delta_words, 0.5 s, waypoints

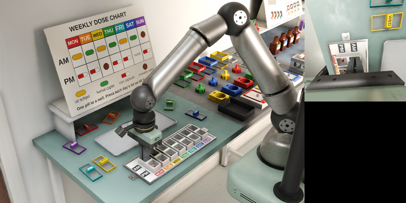R -30 741 895, 0 100 0, -70 0 72, 4. Base. Camera 1616, 0 51 86, 100 1 0

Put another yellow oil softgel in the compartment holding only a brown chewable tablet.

R left 2 up 51 away 49 ccw 7 open 15
